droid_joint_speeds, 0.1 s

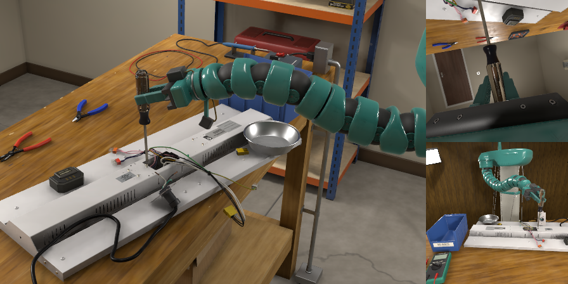R joints -58 25 -2 10 -8 -15 7, 572 599 231, 52 78 -35, -83 56 0, 25. Torso joints 702. Camera -632 850 808, 82 -29 -49, -31 -95 3

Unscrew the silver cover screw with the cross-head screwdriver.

[-0.67, 0.08, 0.20, -0.17, -1.77, -0.03, 1.92, 1.00, -0.005]
